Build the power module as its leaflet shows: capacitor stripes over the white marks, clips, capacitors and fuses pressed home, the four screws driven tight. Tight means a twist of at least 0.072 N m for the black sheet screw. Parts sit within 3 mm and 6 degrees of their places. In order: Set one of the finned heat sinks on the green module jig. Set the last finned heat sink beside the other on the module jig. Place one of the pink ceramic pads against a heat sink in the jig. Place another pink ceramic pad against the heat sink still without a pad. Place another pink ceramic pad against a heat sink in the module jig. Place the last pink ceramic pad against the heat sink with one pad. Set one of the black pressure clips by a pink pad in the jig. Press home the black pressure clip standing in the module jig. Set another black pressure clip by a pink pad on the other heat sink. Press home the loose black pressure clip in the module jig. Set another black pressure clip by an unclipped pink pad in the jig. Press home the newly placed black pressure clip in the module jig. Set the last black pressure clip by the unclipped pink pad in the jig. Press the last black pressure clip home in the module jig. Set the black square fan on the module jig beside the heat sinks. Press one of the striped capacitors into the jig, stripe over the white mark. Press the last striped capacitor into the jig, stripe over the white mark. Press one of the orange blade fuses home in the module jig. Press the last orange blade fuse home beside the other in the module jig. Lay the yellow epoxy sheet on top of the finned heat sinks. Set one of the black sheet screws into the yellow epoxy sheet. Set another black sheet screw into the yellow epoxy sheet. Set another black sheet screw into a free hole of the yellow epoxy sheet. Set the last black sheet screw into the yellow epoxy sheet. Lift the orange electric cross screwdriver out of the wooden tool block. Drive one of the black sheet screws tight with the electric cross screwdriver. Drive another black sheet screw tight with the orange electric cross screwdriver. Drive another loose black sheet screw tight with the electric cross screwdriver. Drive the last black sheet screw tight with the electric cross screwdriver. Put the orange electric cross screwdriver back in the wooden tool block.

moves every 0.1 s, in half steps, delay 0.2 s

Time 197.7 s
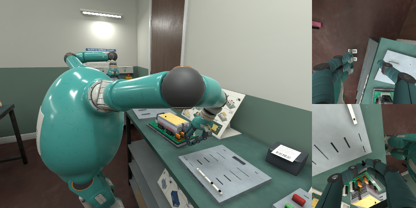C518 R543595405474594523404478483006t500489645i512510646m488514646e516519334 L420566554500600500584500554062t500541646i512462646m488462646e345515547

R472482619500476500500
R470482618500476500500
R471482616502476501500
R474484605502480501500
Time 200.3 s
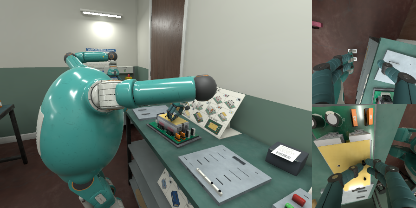C518 R528593464469594512417480448006t500490645i512511647m488514646e541528383 L420566554500600500584500554062t500541646i512462646m488462646e345515547

R500502500
R500502500
hold
hold
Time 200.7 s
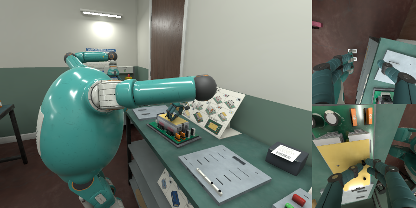C518 R528593464469594512417480448006t500490645i512511647m488514646e541528383 L420566554500600500584500554062t500541646i512462646m488462646e345515547

hold
R500500500
hold
R499500502
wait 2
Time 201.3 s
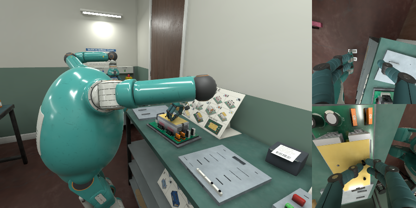C518 R528593464469594512417479448006t500490645i512511647m488514646e541528383 L420566554500600500584500554062t500541646i512462646m488462646e345515547

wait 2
R501500498
hold
R502502499
hold
R500502500
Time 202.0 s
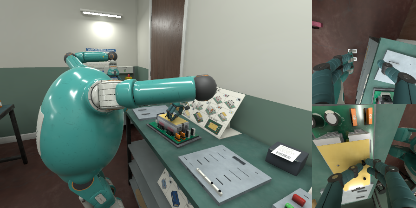C518 R528593464469594512417480448006t500490645i512511647m488514646e541528383 L420566554500600500584500554062t500541646i512462646m488462646e345515547

hold
hold
Ri500499500
Ri500499500
Rt500498500i500502500m500502500
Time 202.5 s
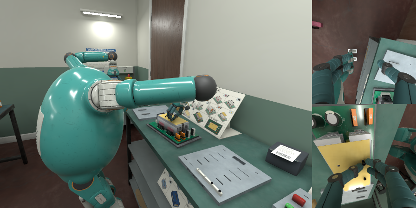C518 R528593464469594512417480448006t500490645i512511647m488514646e541528383 L420566554500600500584500554062t500541646i512462646m488462646e345515547

Rt500497500i500503500m500503500
Rm500501500
R500502500m500498500
Rt500497501
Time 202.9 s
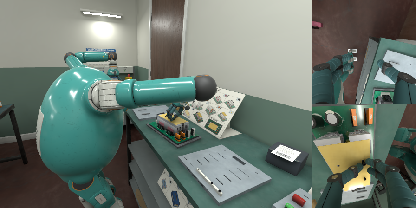C518 R528593464469594512417480448007t500489644i512512647m488515646e541528383 L420566554500600500584500554062t500541646i512462646m488462646e345515547

R500500500m500498500
R501490496t500496501
R502476492
R506474481500502500500i500501499m500501500
